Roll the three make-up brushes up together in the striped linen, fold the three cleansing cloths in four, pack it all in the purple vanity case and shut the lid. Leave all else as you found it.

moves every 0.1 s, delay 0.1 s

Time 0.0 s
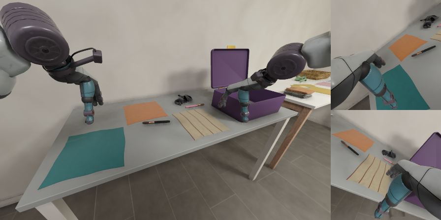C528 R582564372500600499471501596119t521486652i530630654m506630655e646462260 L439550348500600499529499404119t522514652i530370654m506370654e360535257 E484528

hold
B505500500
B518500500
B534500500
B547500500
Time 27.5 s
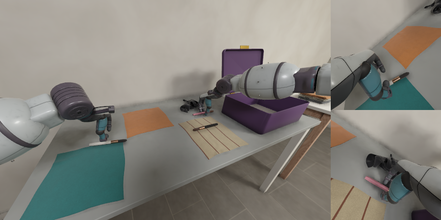C528 R571597431500600500467501594026t521535653i530582654m506581654e638514313 L437589359500600500521500402018t524469633i526416635m508446593e360557254 E484528

Rt500504500i500495500m500495500
Rt500505500i500495500m500495500
Rt500505500i500495500m500495500
Rt500505500i500495500m500495500
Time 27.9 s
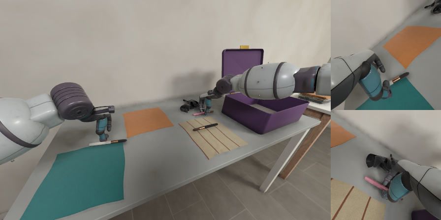C528 R571597431500600500467501594015t521540653i530576655m506575654e638514313 L437589359500600500521500402018t524469633i526416635m508446593e360557254 E484528

Rt500500499i500495500m500501500
R501501500t500503499i500499500m500499500
Rt501507498i500497499m500498499
R500502500t501512497i500496498m500497499
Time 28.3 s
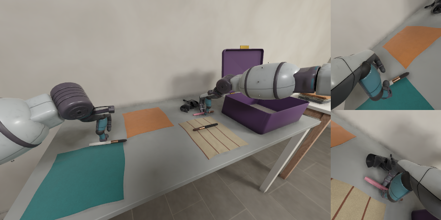C528 R571597431500600500467500594013t521540653i530573655m506574655e638514313 L437589359500600500521500402018t524469633i526416635m508446593e360557254 E484528

hold
Ri500494498m500496499
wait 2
R500494500
R500487500
R498485498
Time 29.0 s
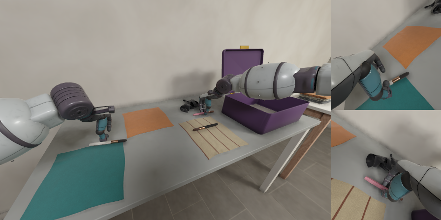C528 R571597431501600499467501594012t521541653i530573655m505573655e638514313 L437589359500600500521500402018t524469633i526416635m508446593e360557254 E484528

R497488494501499500500
R495492486
R494494479
R491496472500499501500
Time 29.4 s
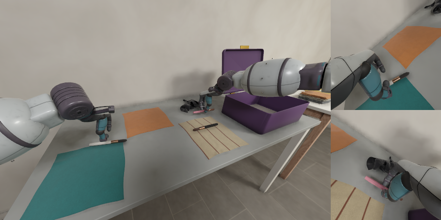C528 R570592429501600501466500594012t521541653i530573655m505573655e640512310 L437589359500600500521500402018t524469633i526416635m508446593e360557254 E484528

R491497469
R491498469
R492499471499499500500
R492501473
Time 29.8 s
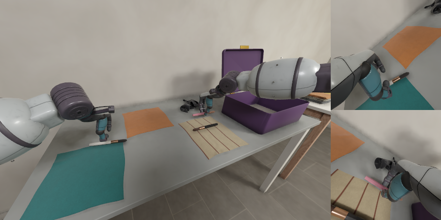C528 R566590416500600501465499594012t521541653i530573655m505573655e646511304 L437589359500600500521500402018t524469633i526416635m508446593e360557254 E484528

R493502475
R493503475
R494503475500499500500
R495504477e510509491
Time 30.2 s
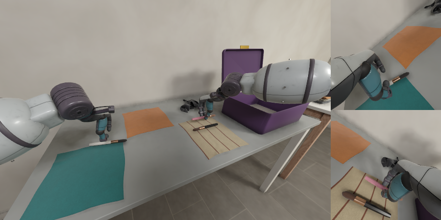C528 R563591405500600501465499593012t521541653i530573655m505573655e651512299 L437589359500600500521500402018t524469633i526416635m508446593e360557254 E484528

R495504481
R496504485
R497503489
R498501494
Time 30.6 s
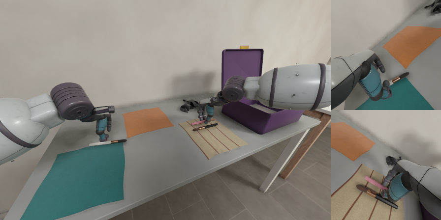C528 R561593397500600501464499593012t521541653i530573655m505573655e655514296 L437589359500600500521500402018t524469633i526416635m508446593e360557254 E484528

hold
R500500500
hold
hold
R501500498
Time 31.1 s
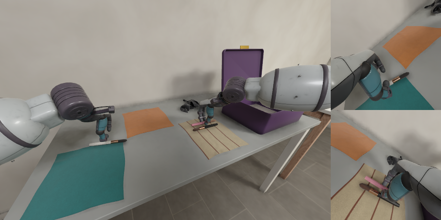C528 R561593395500600501464499593012t521541653i530573655m505573655e655515296 L437589359500600500521500402018t524469633i526416635m508446593e360557254 E484528

R501500497t501507498i499496498
Rt500502499i500499499m500499499
Rt500499500i500501500m500501500
hold
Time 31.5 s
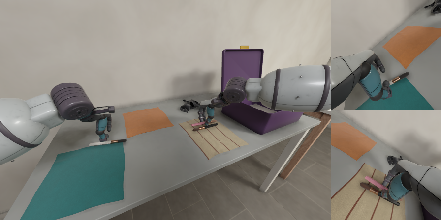C528 R561593394500600501464499593012t522541653i530574654m505573655e656515295 L437589359500600500521500402018t524469633i526416635m508446593e360557254 E484528

Ri500501500m500501500
Rt500499500i500501500m500501500
Rt500496500i500504500m500505500
Rt500494500i500506500m500507500
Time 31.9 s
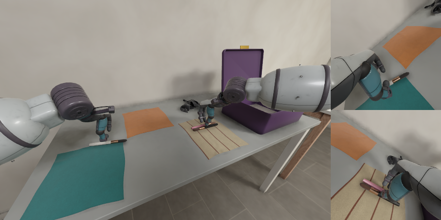C528 R561593394500600501464499593014t521540653i530575654m505575655e656515295 L437589359500600500521500402018t524469633i526416635m508446593e360557254 E484528

Rt500496500
hold
hold
hold
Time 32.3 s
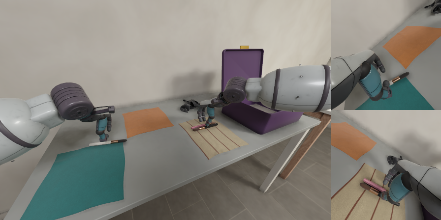C528 R561593394500600501464499593026t521535653i530581654m505582655e656515295 L437589359500600500521500402018t524469633i526416635m508446593e360557254 E484528

R500494500t500499500i500502500m500501499 L500502500
R500487500t500496500i500504500m500504499 L500504499
R500480500 L500507498
R500476499 L500508498
R500474498 L500509499
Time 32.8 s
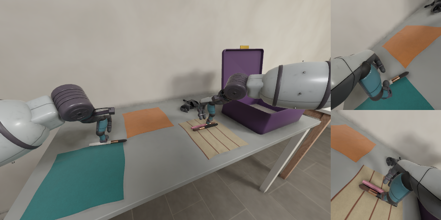C528 R561588394500600501464499593032t521532653i530584654m505585654e656514294 L437591358500600500521500402018t524469633i526416635m508446593e360558254 E484528

R501474495 L500509499
R502475492499499500500 L500510500
R503476489 L500509500
R503479488 L500508500
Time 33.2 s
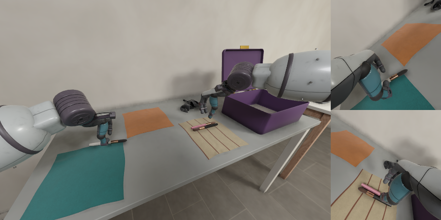C528 R561577392500600500463500593034t521531653i530585654m505586654e657512292 L437595358500600500521500402018t524469633i526416635m508446593e360560253 E484528

R503482487 L500507500
R502486489 L500506500
R502490492 L500504500
R501495496 L500502500
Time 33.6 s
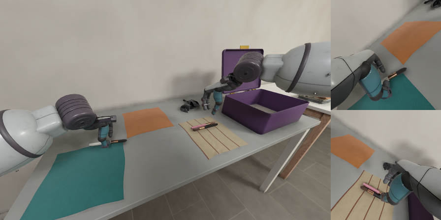C528 R563569387500600500463500593034t521531653i530585654m505586654e660512288 L437598358500600500521500402018t524469633i526416635m508446593e360562253 E484528

hold
hold
hold
L499501503
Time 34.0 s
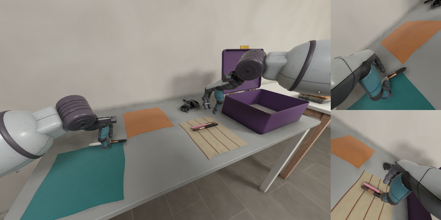C528 R563568386500600500463500593034t521531653i530585654m505586654e661512287 L437598358500600500521500402018t524469633i526416635m508446593e360562252 E484528

L498501506
L497500508
L497500508
L497500507
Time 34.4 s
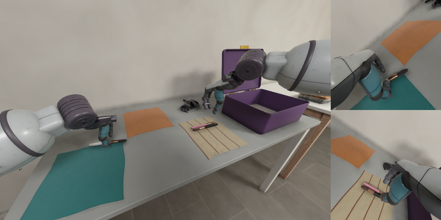C528 R563568386500600500463500593034t521531653i530585654m505586654e661512287 L436598361500600500521500402018t524469633i526416635m508446593e360562253 E484528

L498500507
L497500507e501497503
L497501508e501496503
L497501508
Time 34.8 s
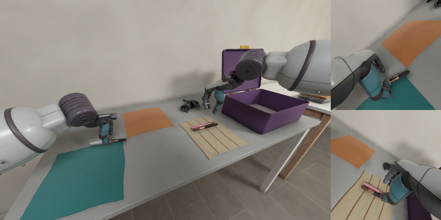C528 R563568386500600500463500593034t521531653i530585654m505586654e661512287 L435598363500600500521500402017t524468633i526416635m508446593e361562254 E484528

L498500507
hold
hold
hold
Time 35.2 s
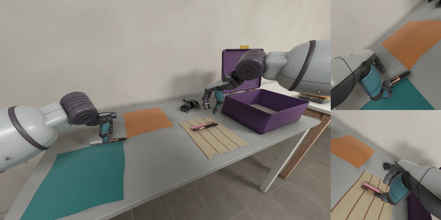C528 R563568386500600500463500593034t521531653i530585654m505586654e661512287 L434599366500600500521500402017t524468633i526416635m508446593e362561256 E484528

hold
hold
hold
hold
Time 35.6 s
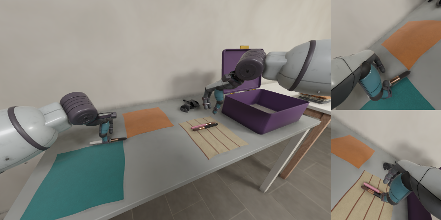C528 R563568386500600500463500593034t521531653i530585654m505586654e661512287 L434599366500600500521500402017t524468633i526416635m508446593e361561255 E484528

L500499499
L501497497
L502497493
L503499490
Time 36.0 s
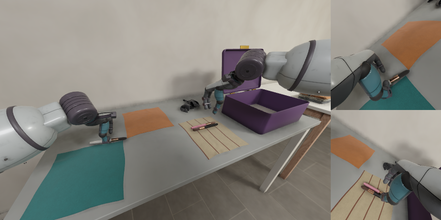C528 R563568386500600500463500593034t521531653i530585654m505586654e661512287 L435598365500600500521500402017t524468633i526416635m508446593e361561255 E484528

L503503490
L503507493
L501509497
L500509500
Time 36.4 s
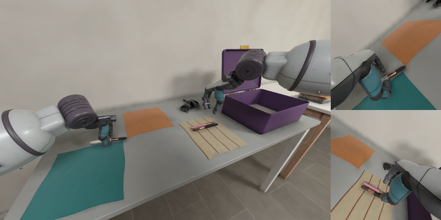C528 R563568386500600500463500593034t521531653i530585654m505586654e661512287 L436600361500600500521500402017t524468633i526416635m508446593e360562253 E484528

L500506500
L500503500
L500501503
L499500507
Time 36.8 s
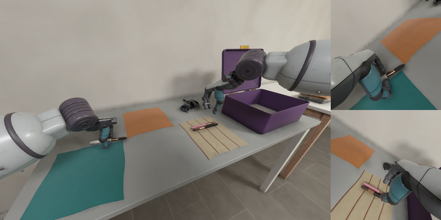C528 R563568386500600500463500593034t521531653i530585654m505586654e661512287 L436602361500600500521500402017t524468633i526416635m508446593e360563253 E484528

L498500508
L497500508
L498500507
L498500507
